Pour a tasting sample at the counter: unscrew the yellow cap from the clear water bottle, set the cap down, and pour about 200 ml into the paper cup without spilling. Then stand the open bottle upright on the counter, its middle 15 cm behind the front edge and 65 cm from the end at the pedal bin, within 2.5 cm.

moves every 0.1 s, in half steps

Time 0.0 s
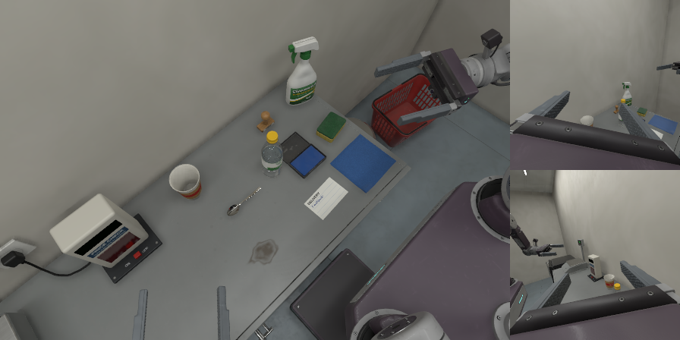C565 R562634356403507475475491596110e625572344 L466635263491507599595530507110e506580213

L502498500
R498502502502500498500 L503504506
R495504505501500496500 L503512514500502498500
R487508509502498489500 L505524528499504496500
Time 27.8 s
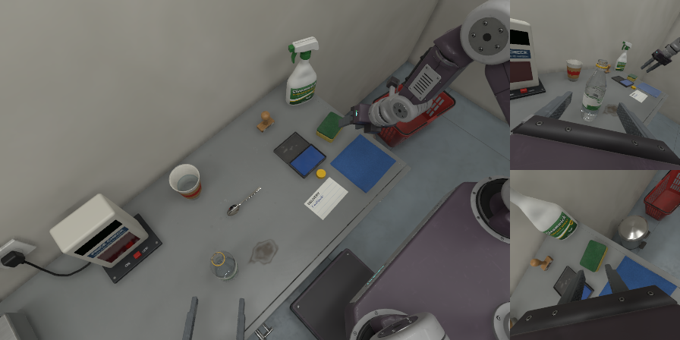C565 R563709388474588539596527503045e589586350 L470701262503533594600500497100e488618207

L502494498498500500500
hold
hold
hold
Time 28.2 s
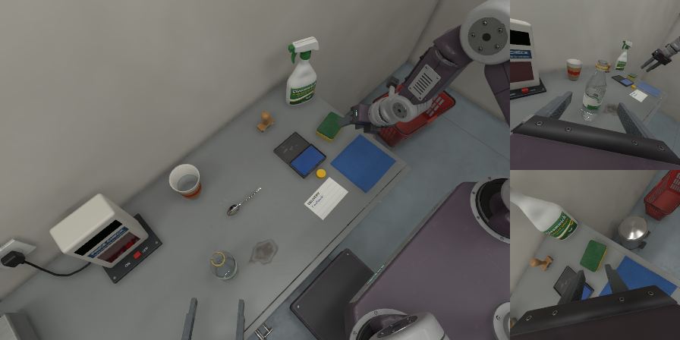C565 R563709388474588539596527504045e589586350 L470700262503534594600500497100e488617207

hold
hold
L502498502
hold
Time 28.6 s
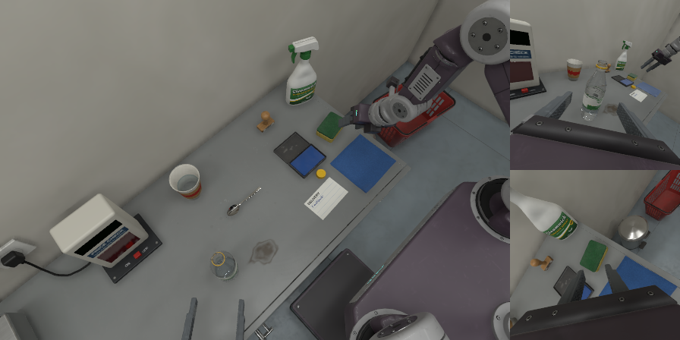C565 R563709388474588539596527504045e589586350 L470700262503534594600500497100e488617207

hold
hold
hold
hold
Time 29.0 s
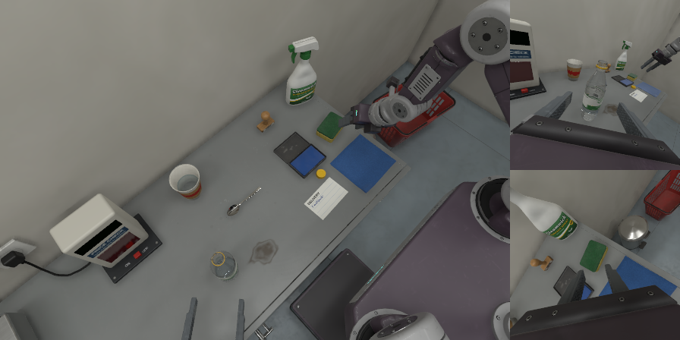C565 R563709388474588539596527503045e589586350 L470700262503534594600500497100e488617208

hold
hold
hold
hold
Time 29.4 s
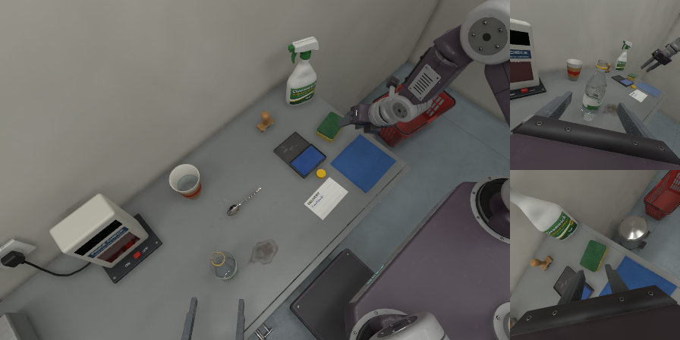C565 R563709388474588539596527503045e589586350 L470700262503534594600500497100e488617208

hold
hold
hold
hold
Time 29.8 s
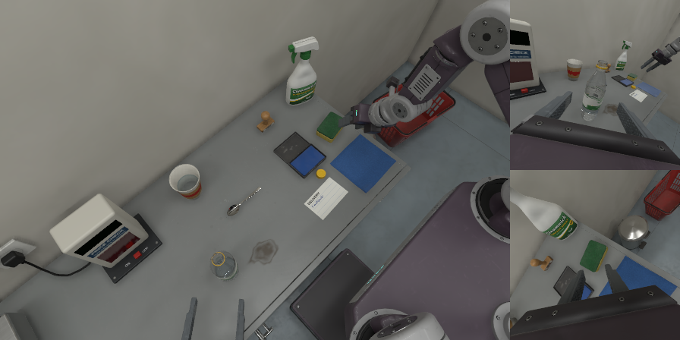C565 R563709388474588539596527503045e589586350 L470700262503534594600500497100e488617208

hold
hold
hold
hold
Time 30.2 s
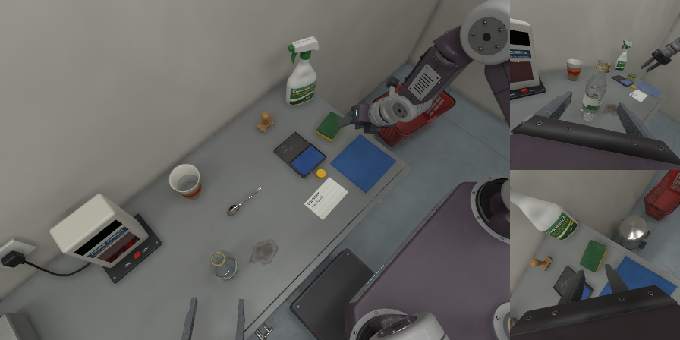C565 R563709388474588539596527503045e589586350 L470700262503534594600500497100e488617208

done
